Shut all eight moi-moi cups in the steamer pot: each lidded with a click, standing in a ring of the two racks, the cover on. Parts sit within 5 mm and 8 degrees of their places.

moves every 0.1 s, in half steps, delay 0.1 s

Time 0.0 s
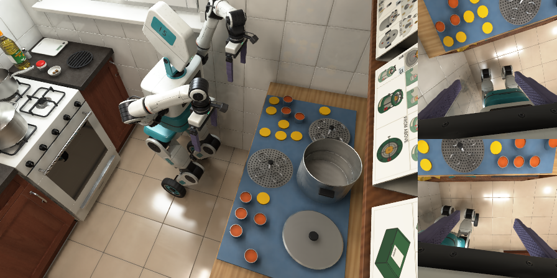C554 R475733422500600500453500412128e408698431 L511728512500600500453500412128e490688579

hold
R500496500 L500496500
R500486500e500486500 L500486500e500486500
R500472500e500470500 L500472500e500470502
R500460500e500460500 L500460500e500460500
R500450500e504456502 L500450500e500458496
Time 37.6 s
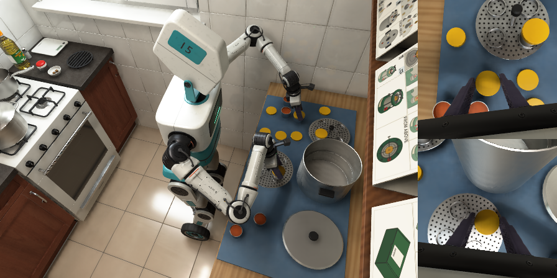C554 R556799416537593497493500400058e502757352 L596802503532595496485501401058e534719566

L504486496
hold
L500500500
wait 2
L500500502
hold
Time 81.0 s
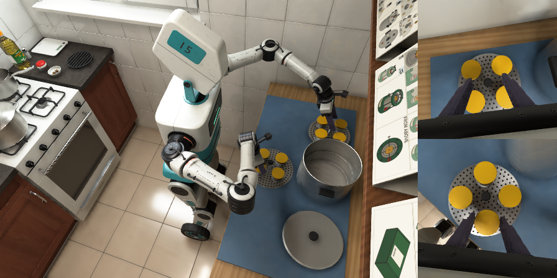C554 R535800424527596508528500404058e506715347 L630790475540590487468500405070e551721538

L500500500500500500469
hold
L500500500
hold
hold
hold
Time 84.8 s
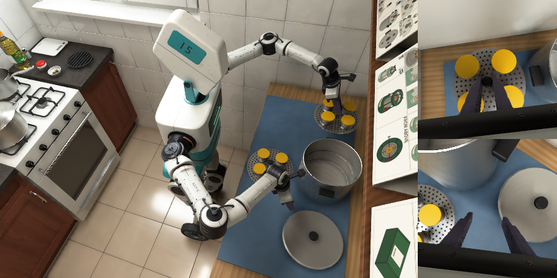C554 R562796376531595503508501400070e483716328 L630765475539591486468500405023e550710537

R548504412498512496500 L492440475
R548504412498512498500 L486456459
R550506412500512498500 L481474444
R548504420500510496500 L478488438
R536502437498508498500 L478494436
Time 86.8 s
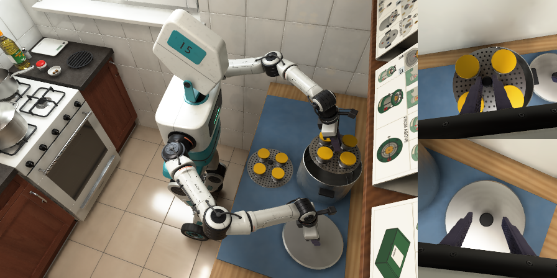C554 R581798342534594497494500400070e485721329 L608752414539591487468500405023e548702489

L495498486
hold
hold
hold
R500500500500500500482 L500500502
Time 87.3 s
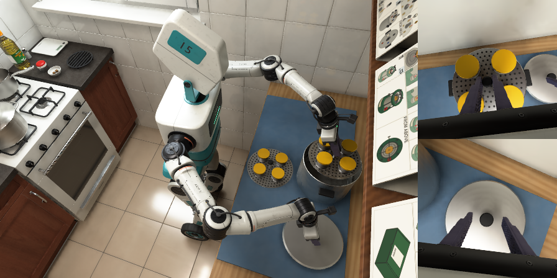C554 R581798342534594497494500400070e485721329 L607752410540591486468500405023e546703485

L502508504
L502526504
L500544502
L498558500
R498502500 L498564500
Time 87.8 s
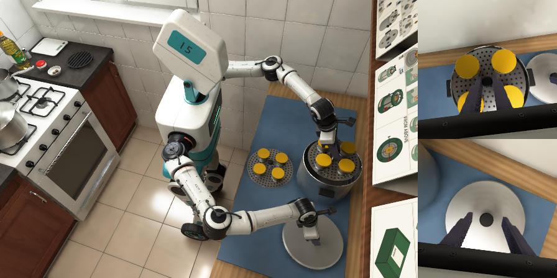C554 R581798342534594497494500400070e486721329 L608758410540591486468500405023e548705487

R500516500 L498564500
R500534500502500500500 L498564502
R500538500 L500566502e506524505
R498534500 L500564500
R498522500 L498564500
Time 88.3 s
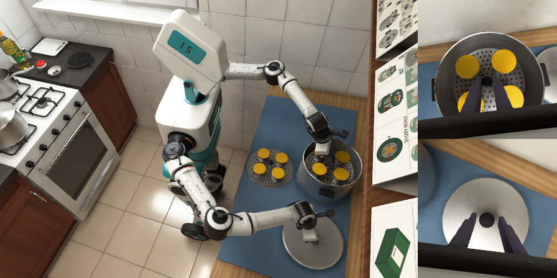C554 R581803342534594498494500400052e486724330 L607775410540591486468500405023e550713488

R500514500e502498502 L496564500
R500506500 L498560500
L498550500
R498500500 L500534500
L498524500
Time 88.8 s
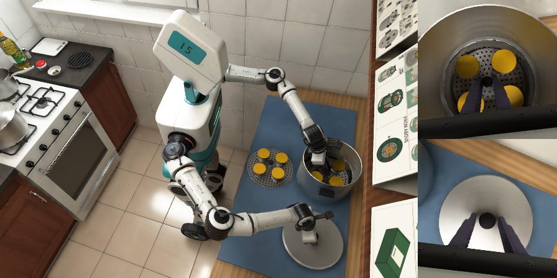C554 R581808342534594498494500400052e487724330 L607795410540591486468500405023e551722488

L500516502
L500510502
hold
L498498500
hold
hold
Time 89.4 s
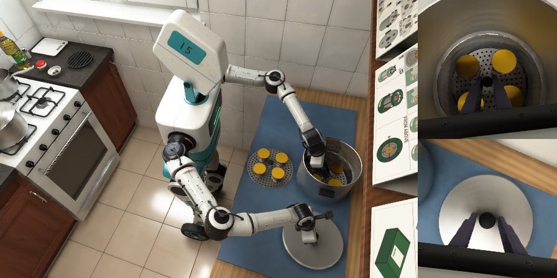C554 R581808342534594498494500400052e487724330 L608799410540591486468500405023e551724487

L498500500500500498516
hold
L500500500500500500500
hold
L500492500
L498476500
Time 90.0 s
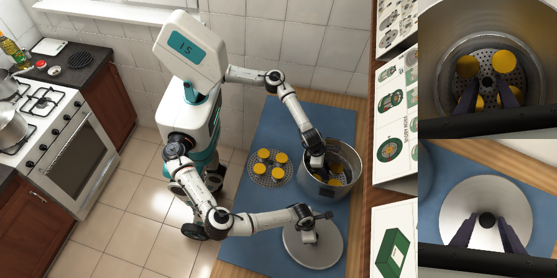C554 R581808342534594498494500400052e487724330 L608799410540590486468500405039e551724487

L494452501
L486428505
L479412508
L473404510
L465408513
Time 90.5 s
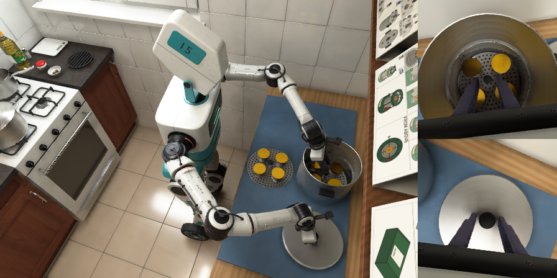C554 R581808342534594498494500400052e487724330 L605784411540590486468500405039e551716491

L448420515
L432442522
L415470528
L405492531
L403502533
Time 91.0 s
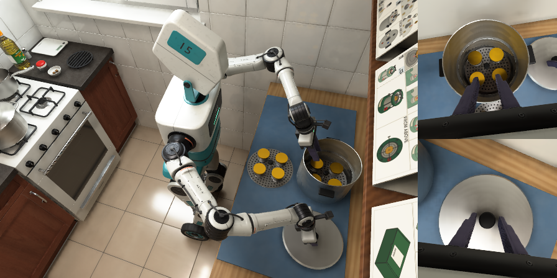C554 R581808342534594498494501400052e487724330 L591766415541590486468500405039e551703500

L403512531
L407530530e498488518
L417550525e501498508
L432572522
L440584521
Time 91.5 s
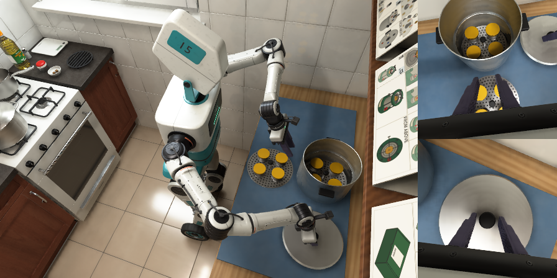C554 R581808342534594498494501400052e487724330 L564771425541590486468500405039e550699507

L444586517
L451578514
L461564512
L473542510
L487518505
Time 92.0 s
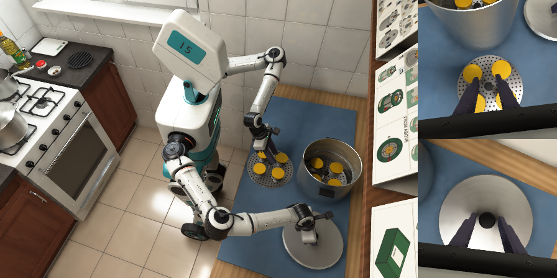C554 R581808342534594498494500400052e487724330 L551791429541590486468500405039e553707503

hold
hold
L502520500
L502538502
L500542502
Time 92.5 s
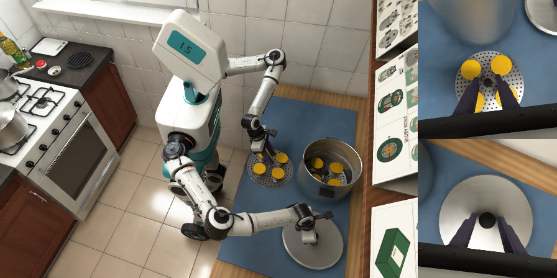C554 R581808342534594498494500400052e487724330 L548796430540591486468500405039e553709502

L500536500
L500526500
L500516500
L500508500
hold
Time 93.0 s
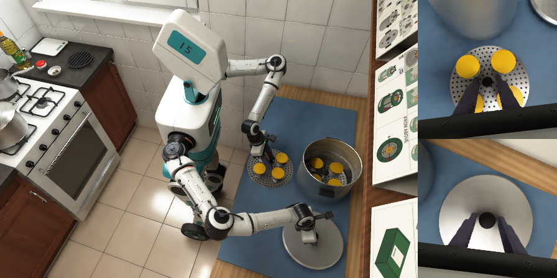C554 R581808342534594498494500400052e487724330 L548805430540591486468500405039e554715501

hold
L500500500500500502461
hold
hold
hold
